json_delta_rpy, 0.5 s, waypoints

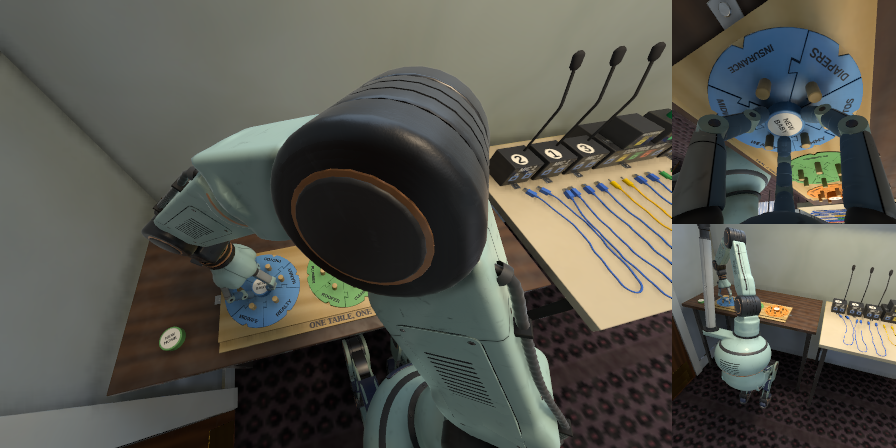R 278 342 821, -8 -19 -98, 59 -80 11, 40, tips 0 -28 146, 25 15 146, -23 14 146. Base. Head -12 56. Camera 59 196 1358, 55 -12 -83, -21 -98 0

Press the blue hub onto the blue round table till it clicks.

{"arm": {"position": {"x": -0.1, "y": -0.6, "z": 1.2}, "rotation": {"roll": 0.0, "pitch": 0.0, "yaw": -0.1}, "grip": 0.37, "thumb": {"thumb_x": 0.0, "thumb_y": -6.3, "thumb_z": 1.1}, "index": {"index_x": 4.5, "index_y": 2.1, "index_z": 1.1}, "middle": {"middle_x": -6.2, "middle_y": 3.5, "middle_z": 1.0}}}
